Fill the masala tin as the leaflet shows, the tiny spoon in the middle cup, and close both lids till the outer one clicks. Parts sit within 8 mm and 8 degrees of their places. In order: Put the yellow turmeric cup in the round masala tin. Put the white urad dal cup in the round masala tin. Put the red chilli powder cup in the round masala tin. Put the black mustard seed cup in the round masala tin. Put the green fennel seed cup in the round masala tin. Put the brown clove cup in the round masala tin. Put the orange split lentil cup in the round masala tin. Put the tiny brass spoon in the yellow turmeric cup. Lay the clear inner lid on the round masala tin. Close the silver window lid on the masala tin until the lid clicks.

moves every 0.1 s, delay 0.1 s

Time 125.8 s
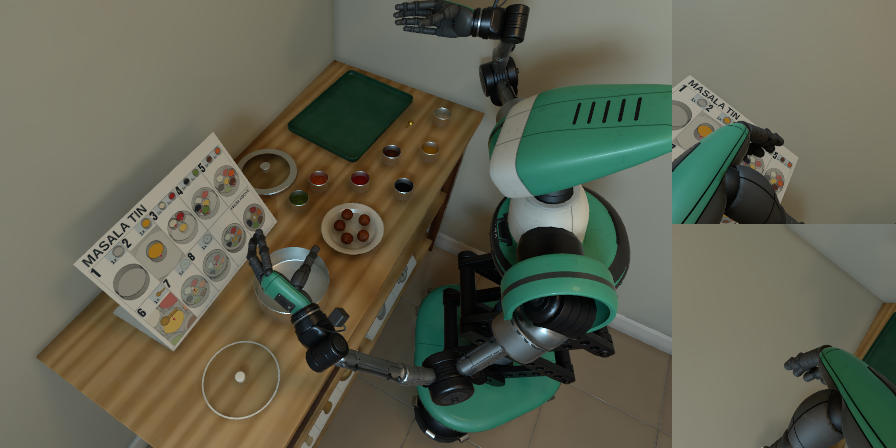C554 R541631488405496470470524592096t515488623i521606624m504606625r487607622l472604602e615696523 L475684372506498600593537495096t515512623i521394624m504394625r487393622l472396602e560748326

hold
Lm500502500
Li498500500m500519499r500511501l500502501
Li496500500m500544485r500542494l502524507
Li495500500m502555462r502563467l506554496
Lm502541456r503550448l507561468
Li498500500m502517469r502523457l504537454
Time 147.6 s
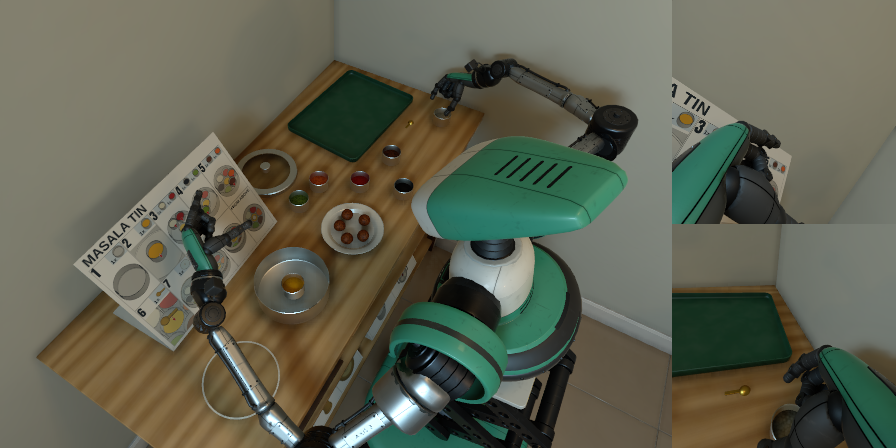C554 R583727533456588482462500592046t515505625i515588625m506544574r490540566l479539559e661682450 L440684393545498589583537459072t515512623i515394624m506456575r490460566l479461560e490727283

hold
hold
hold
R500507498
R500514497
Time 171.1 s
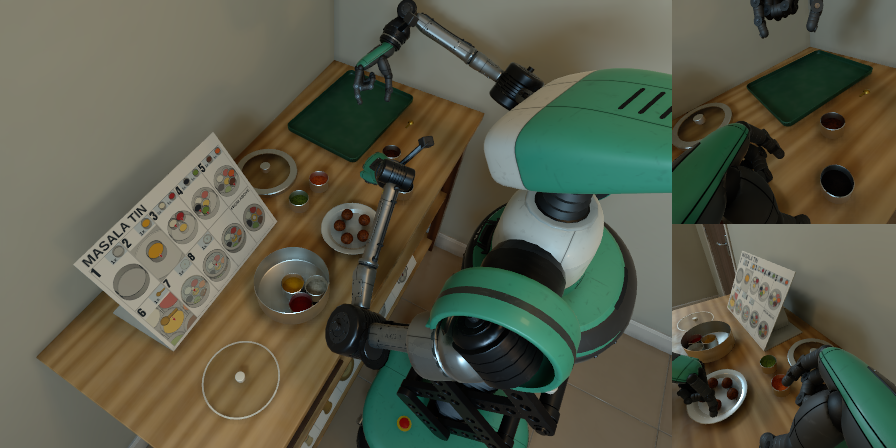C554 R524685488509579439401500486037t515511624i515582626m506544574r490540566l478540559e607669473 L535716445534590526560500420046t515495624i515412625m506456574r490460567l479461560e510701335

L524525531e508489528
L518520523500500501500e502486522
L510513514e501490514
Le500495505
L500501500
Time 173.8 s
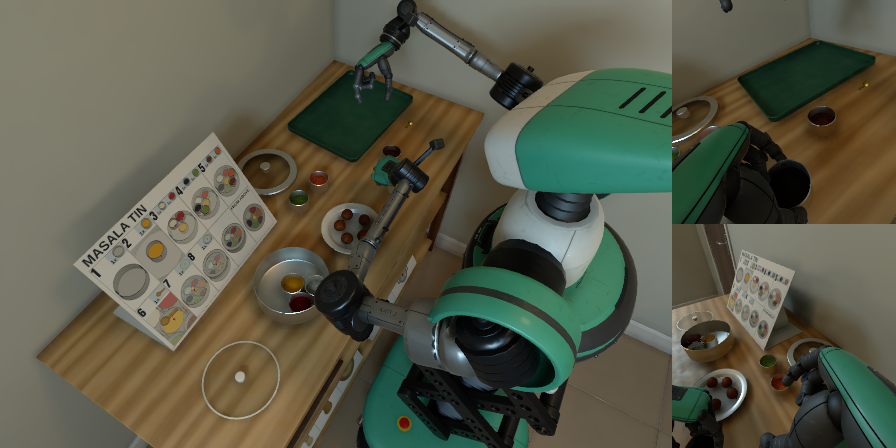C554 R524685487509579439401501486037t515511624i515582626m506544574r490540566l478540559e607669473 L539725450530591527566500425033t515487624i516422626m506456567r490460560l479461554e502689341

L465480463499492499500m500500497l500499498
L464483462499492500500r499499498
L463486461499492500500e485492460
L463489460500492500500m500499499r499499499l500499499e487491457
L463491460500492500500e490491456
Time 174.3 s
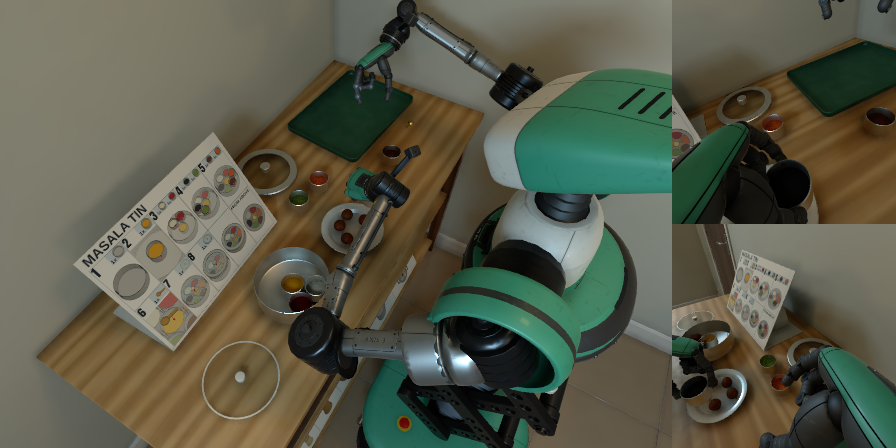C554 R524685487509579439401501486037t515511624i515582626m506544574r490540566l478540559e607669473 L520715430526591531576500435033t515487624i516422626m506456564r490459556l479460552e492686322

L462496460499491500500e493491455
L461498460499491500500i501515497r500498499l500499500e497490455
L462501460500492499500e501490454
L463504460500492500500e503489454
L463507461500491500500
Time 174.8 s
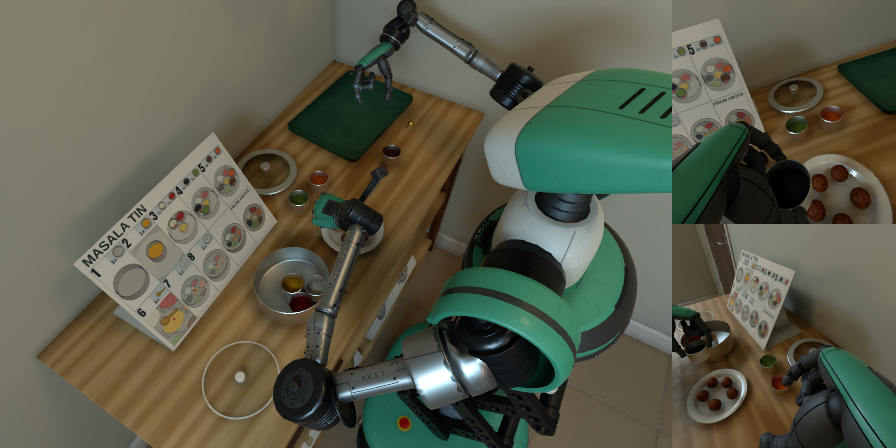C554 R524685487509579439401501486037t515511624i515582626m506544574r490540566l478540559e607669473 L499713410521591535586500448034t515487624i516422625m506455563r490457556l478458551e489681297

L463509461500491500500
L464511462500492500500
L467512464499493500500
L473510471499494500500
L481507480500495500500
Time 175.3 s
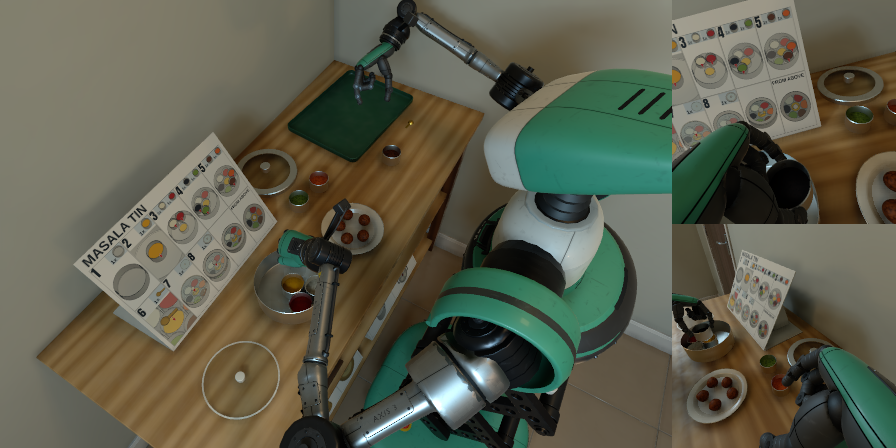C554 R524685487509579439401501486037t515511624i515582626m506544574r490540566l478540559e607669473 L480718390516591538592500462034t515487624i516422625m506455563r490457555l478458551e493675276

L490504489
hold
hold
hold
hold
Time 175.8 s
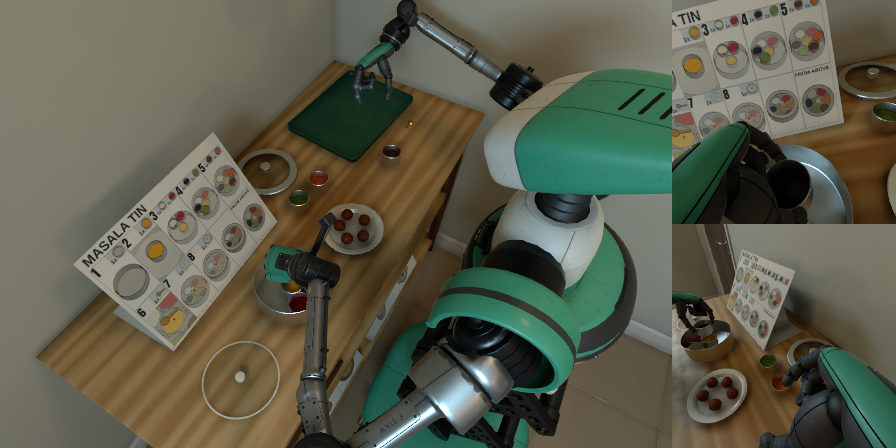C554 R524685487509579439401501486037t515511624i515582626m506544574r490540566l478540559e607669473 L474720384514591538594500466034t515487624i516422625m506455563r490457555l478458551e495673271

L505504507
L511510515e496510513
L515514518e496513518
L514515518e497514518
L510516512
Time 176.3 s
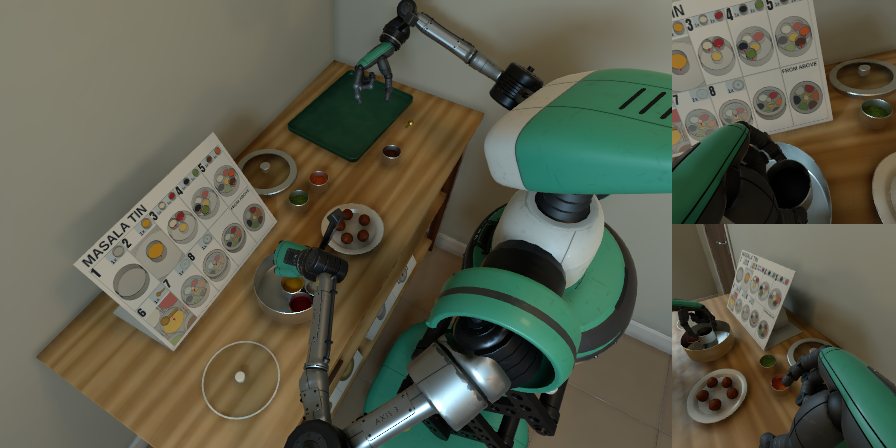C554 R524685487509579440401501486037t515511624i515582626m506544574r490540566l478540559e607669473 L479725390514591538594500466034t515487624i516422625m506455563r490457555l478458551e494677276

L504516504
L502519500
L501522499t502484498
L500522500
L500520500
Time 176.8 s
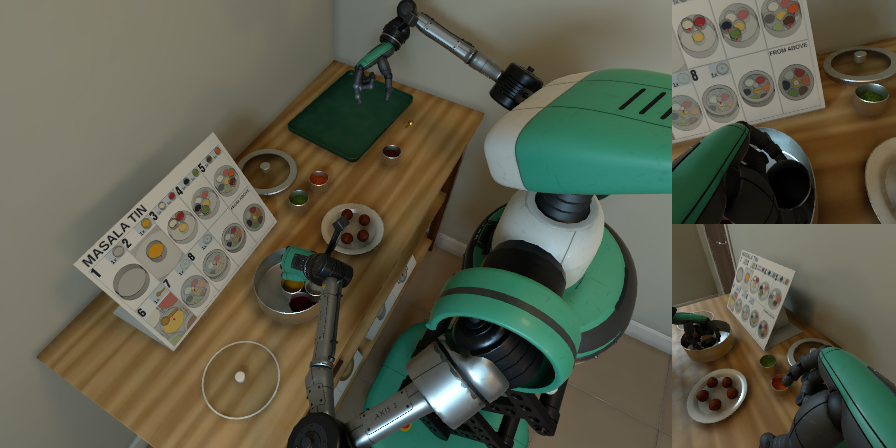C554 R524685487509579440401501486037t515511624i515582626m506544574r490540566l478540559e607669473 L481735392514591538594500466034t515487624i516422625m506455563r490457555l478458551e495682279

L500512500
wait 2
Lt501488499i501511499
L500501500t500496500i500504500
Lt500501500i500499500
Lt500501500i500499500
Lt500502500i500498500
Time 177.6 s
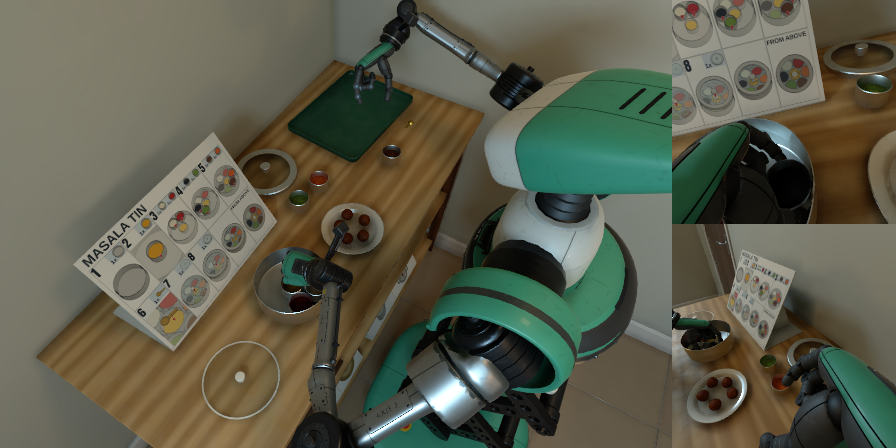C554 R524685487509579439401501486037t515511624i515582626m506544574r490540566l478540559e607669473 L481739392514591538594500466036t516489624i515421625m506455563r490457555l478458551e496684280

hold
L500497500
L500488500i500499500m500500501
L500476500t500502500i500497500m500501503r500501502l500501501
L500463500500499500500t500505500i500493500m500501506r501504504l501502505e492485498
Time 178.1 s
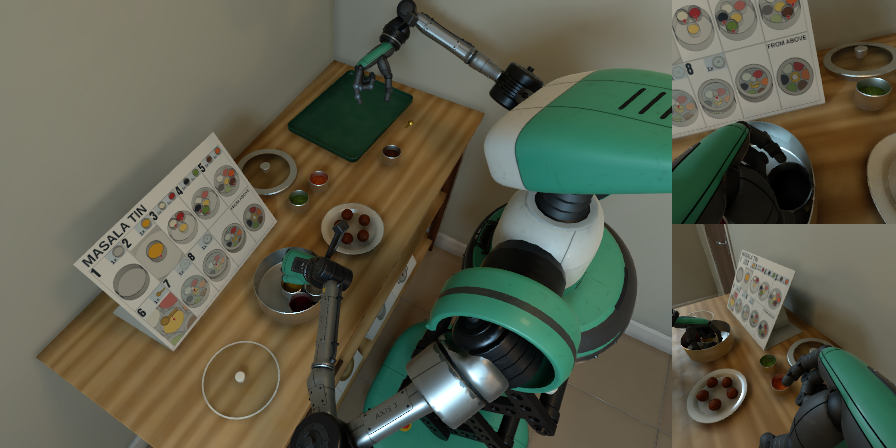C554 R524685487509579439401501486037t515511624i515582626m506544574r490540566l478540559e607669473 L481736392514591538594500466038t516490624i515419625m506455564r490457556l478458551e496684280

L500456503500498500500m500500506r500501505l500501503
L498469520500496500500t500504500m500500506r500501503l501501505
L495488538500493500500t499501500m500500505r500499504l501501504
L492501549500492500500r500500504
L492506551501491500500i500499500m500500502l500501502
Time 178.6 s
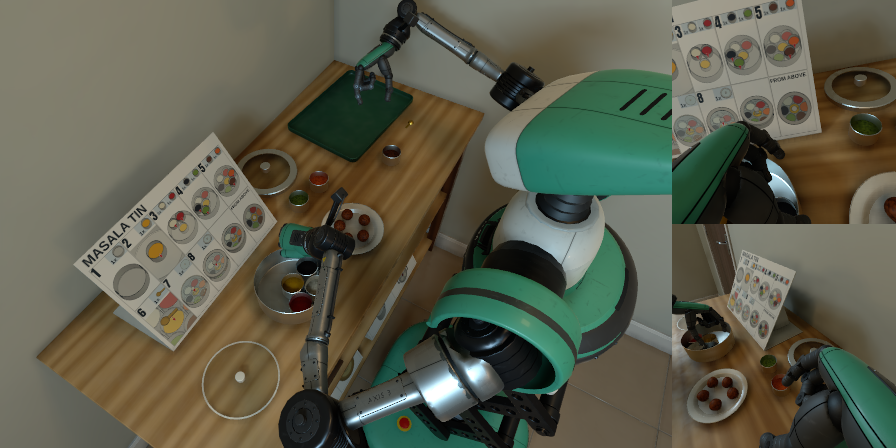C554 R524685487509579440401501486037t515511624i515582626m506544574r490540566l478540559e607669473 L479722403511591540596500473046t515495624i515412625m506456573r490459562l479460558e492682288

L493506552501490500500r500500502e500511558
L493503552501489501500l500500501e502505559
L493498552501489501500r500501501
L493497552501488501500r500501501
L493498550501487501500r500501501
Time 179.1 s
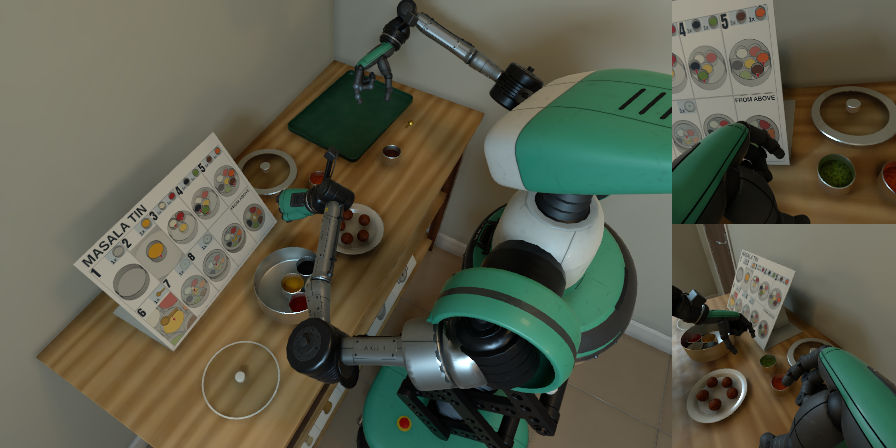C554 R524685487509579440401501486037t515511624i515582626m506544574r490540566l478540559e607669473 L475724431504591542600499492046t515495624i515412625m506456574r490459565l478461559e492687320

L494502545501486501500
L496509530502488501500
L499515514502491501500
L499512503
hold
